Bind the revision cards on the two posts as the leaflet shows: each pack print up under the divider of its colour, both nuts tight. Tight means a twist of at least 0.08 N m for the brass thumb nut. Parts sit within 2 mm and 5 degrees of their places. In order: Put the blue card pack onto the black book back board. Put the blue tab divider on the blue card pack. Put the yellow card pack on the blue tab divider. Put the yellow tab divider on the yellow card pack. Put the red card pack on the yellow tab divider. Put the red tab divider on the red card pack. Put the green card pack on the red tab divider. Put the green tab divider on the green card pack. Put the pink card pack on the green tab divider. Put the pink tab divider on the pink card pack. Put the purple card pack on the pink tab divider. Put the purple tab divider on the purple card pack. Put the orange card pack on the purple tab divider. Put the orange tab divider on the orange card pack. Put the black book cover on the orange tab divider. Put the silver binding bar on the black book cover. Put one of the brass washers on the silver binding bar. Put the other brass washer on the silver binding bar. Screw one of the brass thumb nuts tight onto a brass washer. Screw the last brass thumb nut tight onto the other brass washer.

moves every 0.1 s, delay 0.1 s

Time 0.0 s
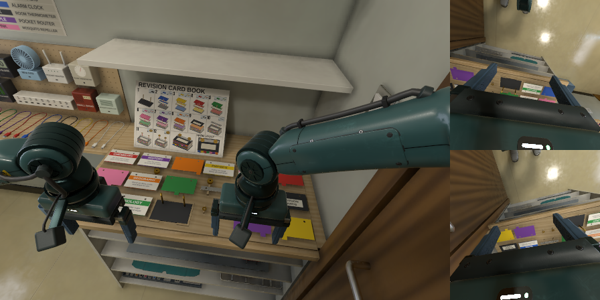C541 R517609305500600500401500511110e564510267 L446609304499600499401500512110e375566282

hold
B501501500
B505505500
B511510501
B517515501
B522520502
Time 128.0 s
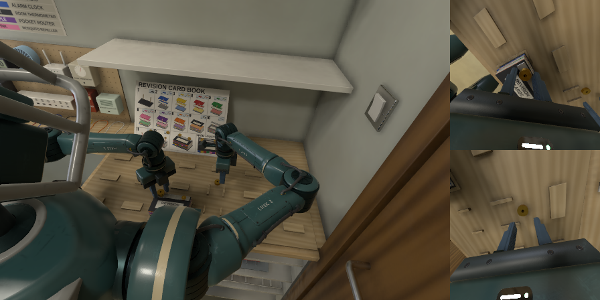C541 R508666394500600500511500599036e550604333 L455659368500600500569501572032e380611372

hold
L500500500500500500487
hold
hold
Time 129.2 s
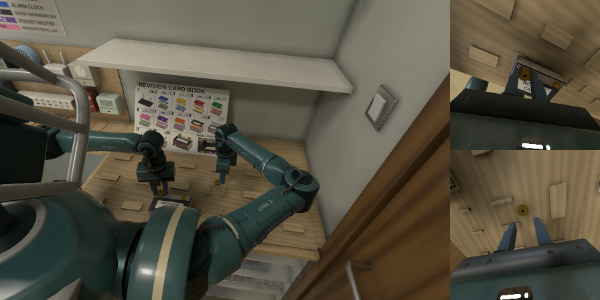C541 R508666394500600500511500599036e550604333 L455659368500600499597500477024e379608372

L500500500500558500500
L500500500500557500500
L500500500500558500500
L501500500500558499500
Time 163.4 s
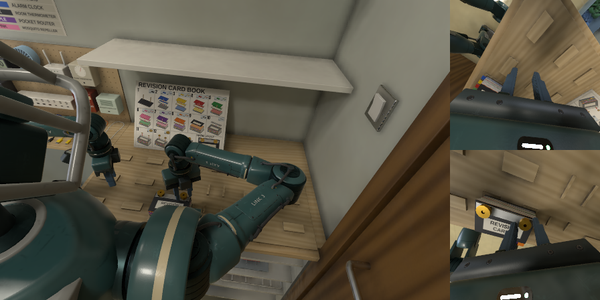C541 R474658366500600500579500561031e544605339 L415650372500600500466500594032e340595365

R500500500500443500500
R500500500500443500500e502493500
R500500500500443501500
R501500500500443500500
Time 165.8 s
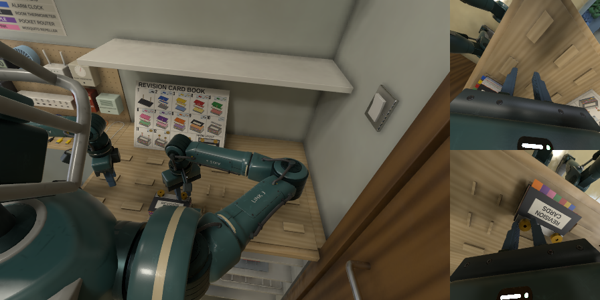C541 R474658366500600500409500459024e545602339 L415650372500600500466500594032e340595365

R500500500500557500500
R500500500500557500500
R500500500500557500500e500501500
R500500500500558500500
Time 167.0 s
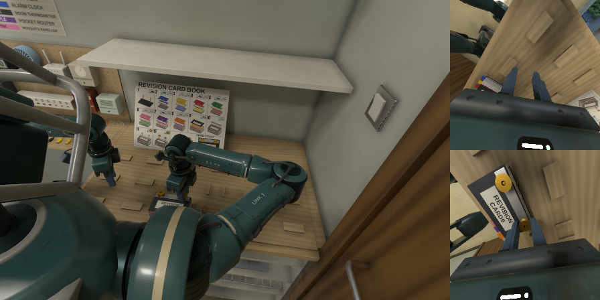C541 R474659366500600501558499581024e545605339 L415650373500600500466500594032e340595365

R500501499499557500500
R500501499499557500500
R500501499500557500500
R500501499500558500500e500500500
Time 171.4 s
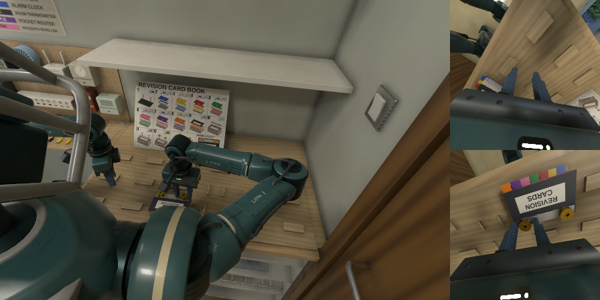C541 R475659366500600501400500497032e545602339 L415650372500600500466500594032e340595365

R499500500500443500500
R500500500500455500500
R500500500500477500500
hold
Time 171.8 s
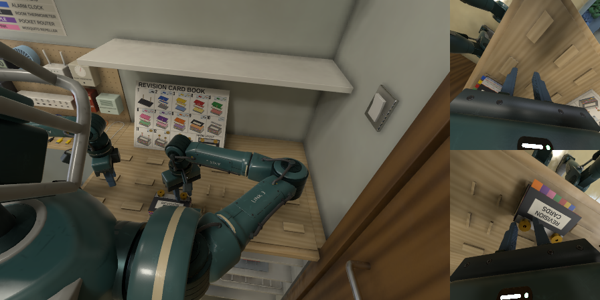C541 R474659366500600500420500440032e545601339 L415650372500600500466500594032e340595365

hold
R500500500500501500487
hold
R500500500500500500500
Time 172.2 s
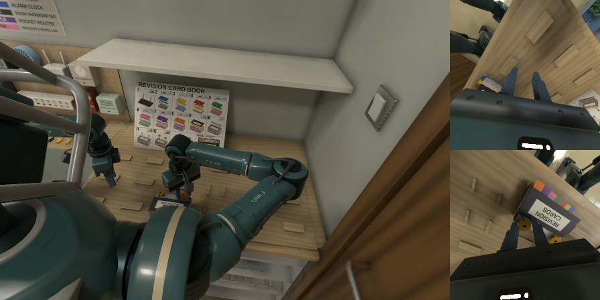C541 R474659366500600500420500440024e545601339 L415650372500600500466500594032e340595365

hold
R500500500500512500500
R500500500500535500494e500499500
R500500500500551500500
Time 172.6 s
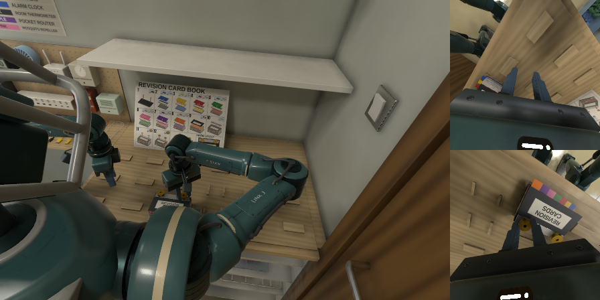C541 R474659366500600500405500469024e545601339 L415650372500600500466500594032e340595365

R500500500500556500500
R500500500500557500500
R500500500500558500500
R500501500500557500500e500501500
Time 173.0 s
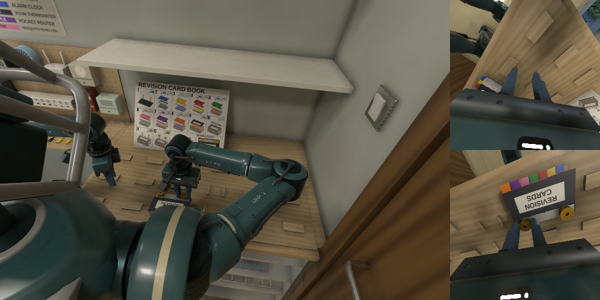C541 R474659366500600500413500550024e545603339 L415650372500600500466500594032e340595365

R500501500500557500500
R500501500500557500500
R500501500500558500500
R500501499500558500500
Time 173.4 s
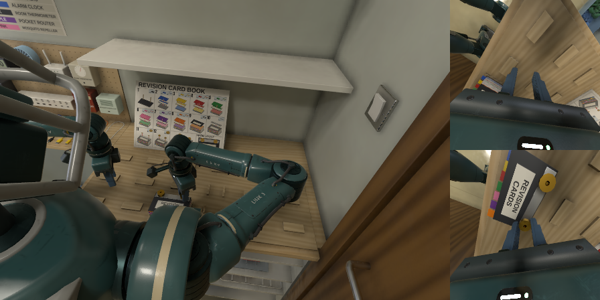C541 R474659366500600500468500595024e545604339 L415650372500600500466500594032e340595365

R500501499500557500500e500501500
R500501499500557500500
R500501499499558500500
R500501499499558500500
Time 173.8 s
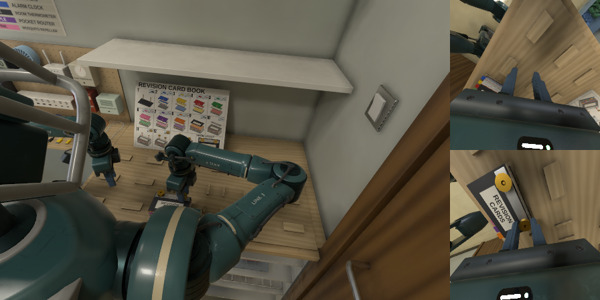C541 R474659366500600500558500581024e545605339 L415650372500600500466500594032e340595365

R500501499500557500500
R500501499500557500500
R500501499500557500500
R500501499499557500500e500501500
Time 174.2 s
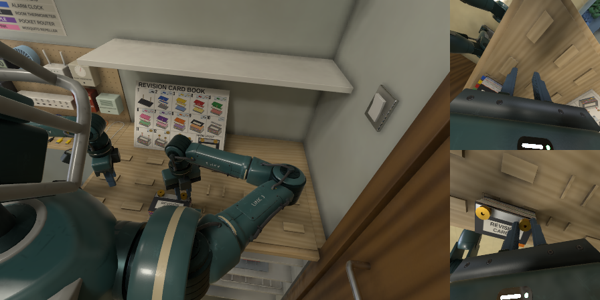C541 R474659366500600501598500522024e544607339 L415650373500600500466500594032e340595365

R500501499500558500500
R500501499500557500500
R500501499500558500500
R500501499499557500500
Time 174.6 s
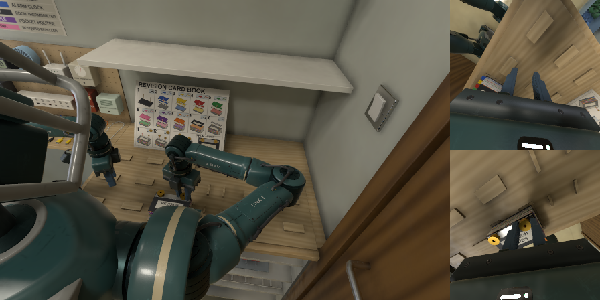C541 R474659366500600501581500442023e544608339 L415650372500600500466500594032e340595365

R500501499500557500500
R500501499500558500500e499502500
R500501499500558500500
R500501499499544500500
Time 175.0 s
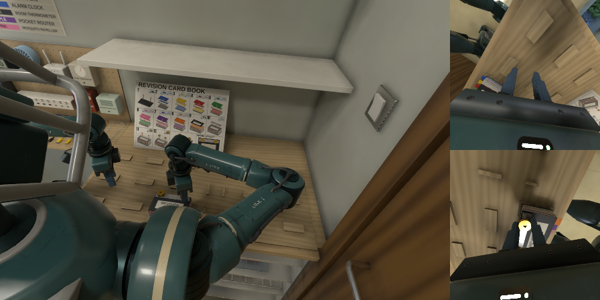C541 R474659366500600501511501401023e544609338 L415650373500600500466500594032e340595365

R500501499499522500500
hold
hold
R500501499500500500510
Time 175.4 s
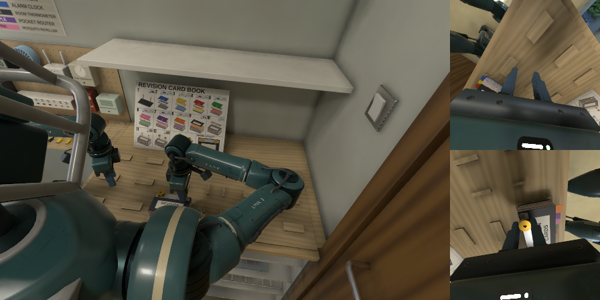C541 R474659366500600500491500400023e544610338 L415650372500600500466500594032e340595365

R500501499500500500508
hold
hold
R500499500500496500500
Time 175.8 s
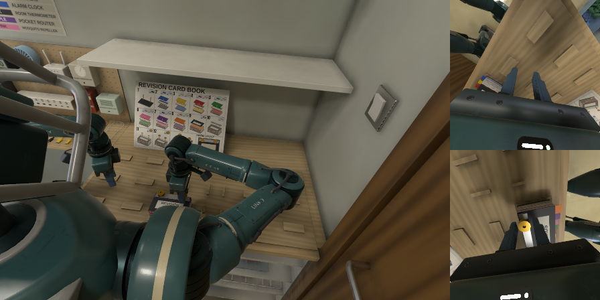C541 R474659366500600500491500400031e544610338 L415650372500600500466500594032e340595365

R500499500500476500500
R500500500500455500500
R500500500500445500500
R500500501500443500500
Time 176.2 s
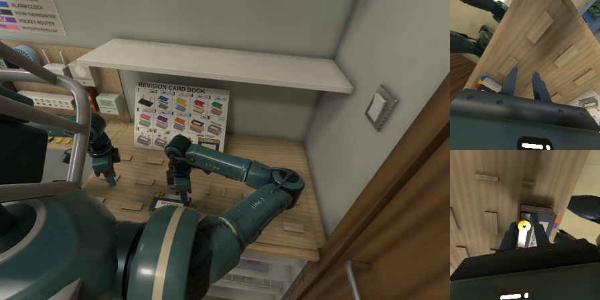C541 R474659366500600500543500410031e544609338 L415650372500600500466500594032e340595365

R500500500500443500500e500494501
R500500500500443500500
R500500500500443500500
R500500500500443500500
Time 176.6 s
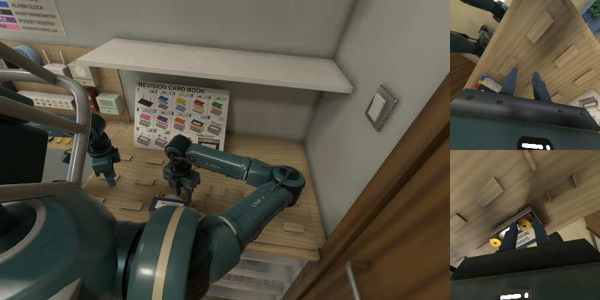C541 R474659366500600500598500482031e544607339 L415650372500600500466500594032e340595365

R500500501500442500500
R500500500500443500500e500493501
R500500500500443500500
R500500500500442500500
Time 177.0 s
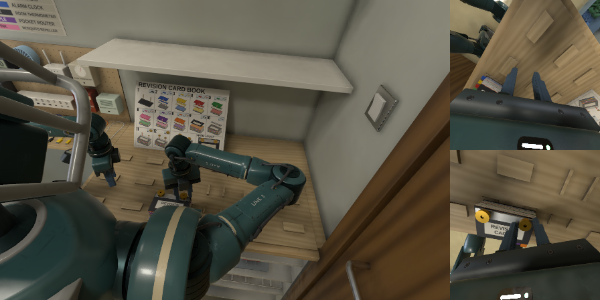C541 R474659366500600501585499552031e544605339 L415650372500600500466500594032e340595365

R500500500500443500500
R500500500499443500500
R500500500499442500500
R500500500500443500500
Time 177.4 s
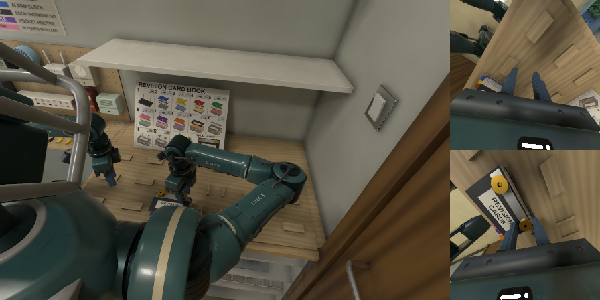C541 R474659366500600500507500600031e544605339 L415650372500600500466500594032e340595365

R500500500500443500500e501495500
R500500500500443500500
R500500500500442501500
R500500500500443500500
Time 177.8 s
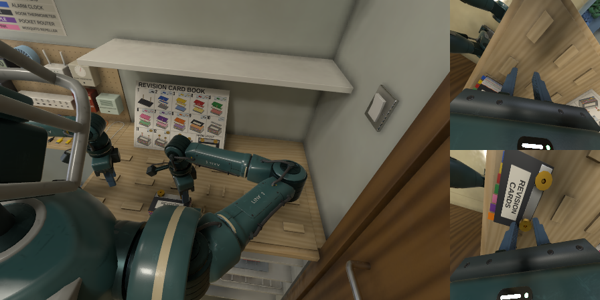C541 R474659366500600500439500579031e545603339 L415650372500600500466500594032e340595365

R500500500500443500500
R500500500500443500500
R501500500500442500500e499493501
R500500500500442500500
